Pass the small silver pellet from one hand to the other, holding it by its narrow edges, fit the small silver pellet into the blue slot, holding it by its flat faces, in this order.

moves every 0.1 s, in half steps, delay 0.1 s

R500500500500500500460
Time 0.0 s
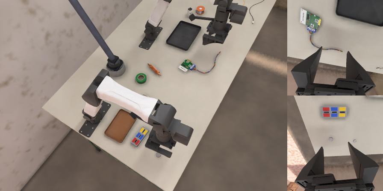C559 R488711326498600502549499587075 L560710455499600500549501587075

R509504505498504499460
R524510514498508499461
R544520528497514497500
R567532544495520496500
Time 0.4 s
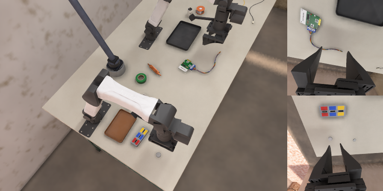C559 R491713328499600501553500585029 L560710455499600500549501587075

R582542551492524494500
R588548553492524491500
R576552549493522492500
R564552542495518493500
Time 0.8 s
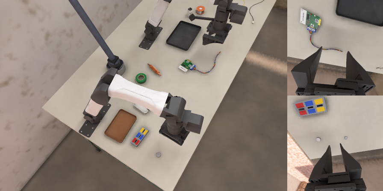C559 R504720337503600497564500577029 L560710455499600500549501587075

R547548531495514496500
R532544521497508497500
R517536511
R505528507
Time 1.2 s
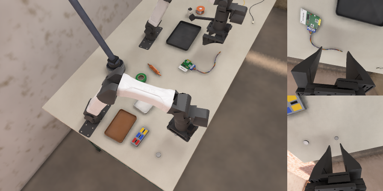C559 R511726341507600495568499573029 L560710455499600500549501587075

R500520503499502504500
hold
hold
hold
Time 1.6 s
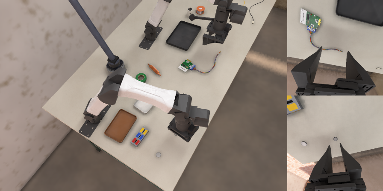C559 R511727341506600495568499573029 L560710455499600500549501587075

hold
R501524498
R504538495501502506500
R505544494
R501542496501502506500
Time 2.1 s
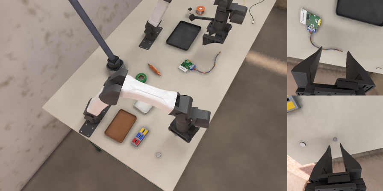C559 R512730340505600496569500573029 L560710455499600500549501587075

R501536496
R500530497
R500524497
hold
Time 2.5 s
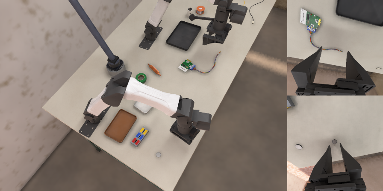C559 R513734340505600496569500573029 L560710455499600500549501587075

R496516499
hold
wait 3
R497524495
R496532492
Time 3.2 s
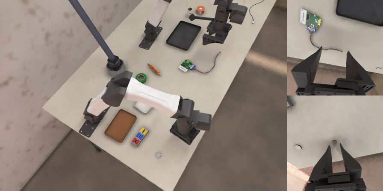C559 R513734340505600496569500573029 L560710455499600500549501587075

R497538495
R495536496500502500500
R495530496
R494526498
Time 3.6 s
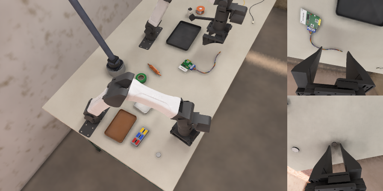C559 R513738340506600496569499572029 L560710455499600500549501587075

hold
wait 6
R494522498500500503497
hold
R494522498500500503497
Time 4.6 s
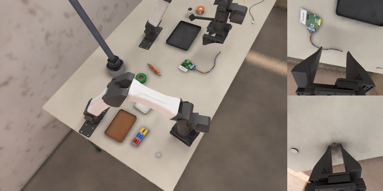C559 R513738340506600496569499572026 L560710455499600500549501587075

hold
R494522498500500503497
hold
R494522498500500503497
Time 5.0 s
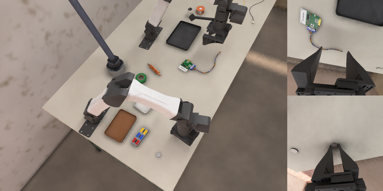C559 R513738339506600496569499572021 L560710455499600500549501587075

hold
R494522498500500503497
hold
R494522498500500503497
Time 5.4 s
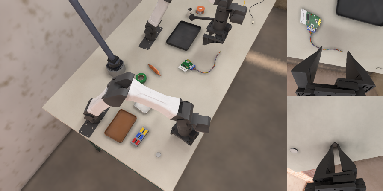C559 R513738339506600495569499572015 L560710455499600500549501587075

hold
R494522498500500503497
R494522498500500503497
R494522498500500503497
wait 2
R499500502500506500500 L499502486495502496460
R503482505501510496500 L495504468489504494460
R510464510504522488500 L491504447483506489460
R516450515508530478500 L484502428477508487500
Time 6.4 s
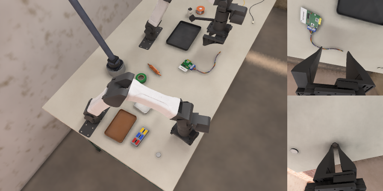C559 R513738340506600496571498570015 L560711452501600497550502587075

R524444522511536470500 L481496415474510484500
R526446521511538468500 L480492410471512485460
R525456520514538467500 L480488410470512486478
R521466522517538470500 L476486411469512488500
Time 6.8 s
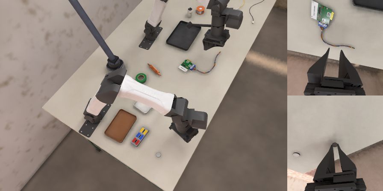C559 R517730344521598499582483554015 L558711438508598483556510583016

R516470521518538471500 L471484412470512489500
R515470523520536472500 L465482413470514489500
R512468523521536471500 L461478415469514490500
R511468524523534472500 L456478418471516492500
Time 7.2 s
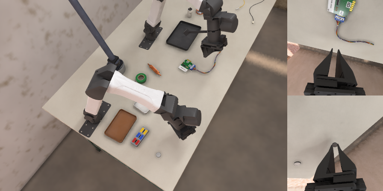C559 R520726347536593502588465533015 L553710423513593466562519576015

R507466523524534470500 L454478417469516493500
R504466524525532472500 L451482414469516493500
R500466526527532473500 L447482419470516496500
R497466526530530473500 L441480424470518496500
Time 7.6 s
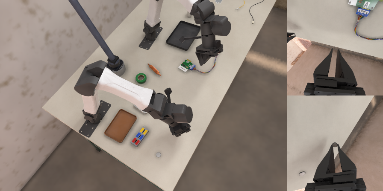C559 R522721352552585506585448510015 L546707409512586450570529566015

R494468526530528473500 L437476429470518496500
R489468527533526472500 L434474429470518496500
R483468527534526474500 L433472430471518497500
R477468528534524474500 L430474431472520500500
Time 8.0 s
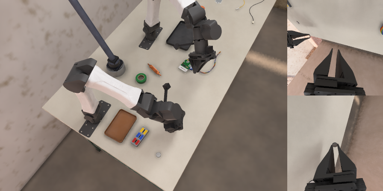C559 R521717356565575511576436486015 L536704397508576435577537553015

R473468530536522475500 L427476431472520500500
R469468529536520475500 L424478431473520501500
R469472526534518476500 L424480431473518501500
R471476520531514481500 L426484433476518501500
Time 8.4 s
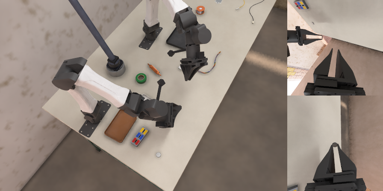C559 R516712361577562515563431464015 L525701385500565424582544538015

R477480515524510486500 L437496438480514502500
R482486513517506488500 L449508449487512503500
R488490508 L466522460495508503500
R492496507507500495500 L479530472
